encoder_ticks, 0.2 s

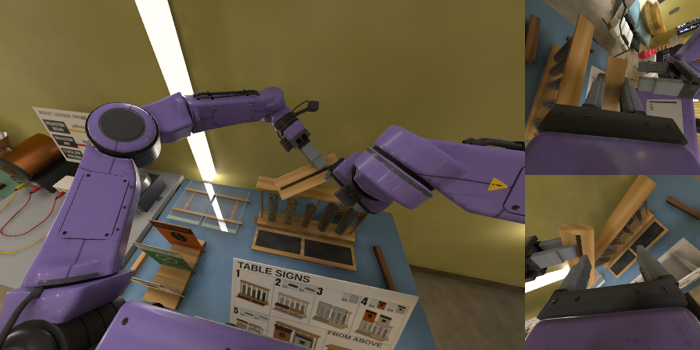R joints 153 42 64 132 78 90 96, 407 -118 1161, 53 -5 -85, -57 -76 -31, 82. L joints 118 15 57 68 33 -90 163, 498 -63 1148, -45 -74 -50, -75 1 66, 30. Torso joints 759. Base. Camera 128 16 1474, 67 14 -73, 20 -98 0
3794,2530,2780,3546,2939,3076,3139,82,3395,2214,2700,2824,2424,1021,3899,30,759,0,0,2048

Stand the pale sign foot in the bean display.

3795,2530,2780,3546,2940,3076,3139,82,3347,2217,2731,2876,2472,1149,3850,19,759,0,0,2048
